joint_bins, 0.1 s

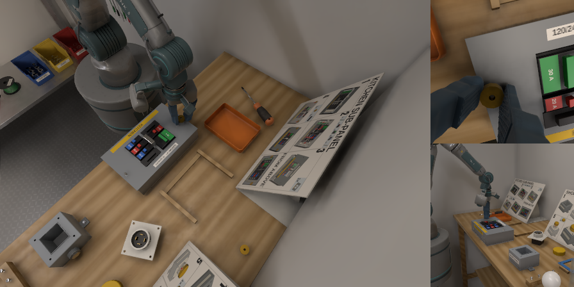R joints 2 10 126 -7 47 -149, 414 -33 83, -6 -9 -99, -47 -88 10, 23. Torso joints 103. Base. Camera 781 -261 713, -30 34 -89, 76 65 -1

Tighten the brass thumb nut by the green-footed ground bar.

128 128 128 128 128 128 0 128 128 128 128
